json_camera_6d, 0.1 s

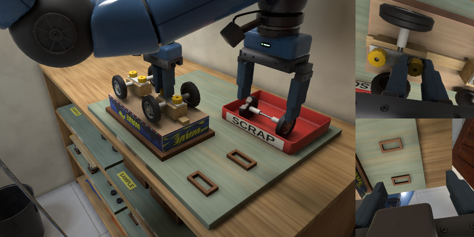R 160 -31 489, 3 86 52, 60 40 -69, 94. L -34 -75 708, 4 85 52, -67 -36 64, 25. Base. Camera 1248, -3 -86 -52
{"right": {"position": [0.160, -0.031, 0.489], "rotation": [0.797, -0.334, 0.503, 0.603, 0.396, -0.693], "gripper": 0.094}, "left": {"position": [-0.034, -0.075, 0.708], "rotation": [-0.738, 0.373, -0.563, -0.674, -0.364, 0.643], "gripper": 0.025}, "base": [0.000, 0.000, 0.000]}

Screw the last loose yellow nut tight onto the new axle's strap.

{"right": {"position": [0.160, -0.030, 0.489], "rotation": [0.797, -0.334, 0.503, 0.603, 0.396, -0.693], "gripper": 0.094}, "left": {"position": [-0.034, -0.075, 0.708], "rotation": [-0.963, 0.168, -0.209, -0.266, -0.499, 0.825], "gripper": 0.019}, "base": [0.000, 0.000, 0.000]}
